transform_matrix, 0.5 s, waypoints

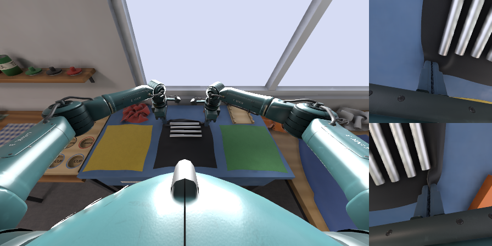R 546 -118 814, 1 5 -100, 100 0 1, 3. L 563 110 814, 1 -5 -100, -100 1 -1, 1. Base. Head 0 49. Camera 106 0 1319, 66 0 -75, 0 -100 0
right matrix: -0.002 1.000 0.006 0.546 0.999 0.002 0.051 -0.118 0.051 0.006 -0.999 0.814; gripper: 0.003
left matrix: -0.013 -1.000 0.006 0.563 -0.999 0.013 -0.048 0.110 0.048 -0.006 -0.999 0.814; gripper: 0.001
base: 0.000 0.000 0.000
head: 0.002 0.851

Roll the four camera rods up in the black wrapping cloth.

right matrix: -0.006 0.999 0.053 0.545 0.999 0.003 0.051 -0.120 0.051 0.054 -0.997 0.821; gripper: 0.004
left matrix: -0.007 -0.999 0.045 0.559 -0.999 0.005 -0.043 0.111 0.043 -0.045 -0.998 0.821; gripper: 0.002
